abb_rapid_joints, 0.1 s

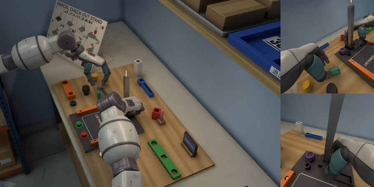R joints 79 14 -74 100 23 -72 89, 697 241 54, 3 41 -91, 100 0 3, 46, tips 22 24 153, 30 90 154, 6 90 154. L joints 26 59 6 105 78 -66 -2, 639 466 95, -1 -26 -96, -96 28 -6, 33, tips 21 -31 153, 30 -85 155, 6 -85 155. Torso joints 482. Base. Camera 268 -699 1057, 35 67 -65, 90 -44 3
T_ROB_R: MoveAbsJ [78.5,13.6,-74.2,99.7,22.8,-72.4,88.6], vmax, fine, tool0;
T_ROB_R: g_MoveTo 46.0;
T_ROB_R: Set_thumb [22.5,23.6,153.2];
T_ROB_R: Set_index [30.0,89.9,154.2];
T_ROB_R: Set_middle [5.7,90.1,154.4];
T_ROB_L: MoveAbsJ [26.0,58.7,5.6,105.1,78.2,-66.3,-2.5], vmax, fine, tool0;
T_ROB_L: g_MoveTo 32.8;
T_ROB_L: Set_thumb [21.2,-31.4,152.9];
T_ROB_L: Set_index [29.6,-84.8,154.6];
T_ROB_L: Set_middle [5.6,-84.5,154.7];
Set_torso [481.9];
Set_base [0.0,0.0,0.0];

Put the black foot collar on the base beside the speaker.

T_ROB_R: MoveAbsJ [78.5,13.6,-74.3,99.7,22.7,-72.3,88.6], vmax, fine, tool0;
T_ROB_R: g_MoveTo 32.4;
T_ROB_R: Set_thumb [23.0,26.6,152.7];
T_ROB_R: Set_index [29.9,88.4,153.7];
T_ROB_R: Set_middle [5.7,89.6,153.9];
T_ROB_L: MoveAbsJ [25.3,58.1,5.3,105.4,77.4,-65.6,-2.4], vmax, fine, tool0;
T_ROB_L: g_MoveTo 33.0;
T_ROB_L: Set_thumb [21.3,-31.0,152.9];
T_ROB_L: Set_index [29.6,-85.2,154.2];
T_ROB_L: Set_middle [5.6,-84.7,155.2];
Set_base [-0.1,0.0,0.0];
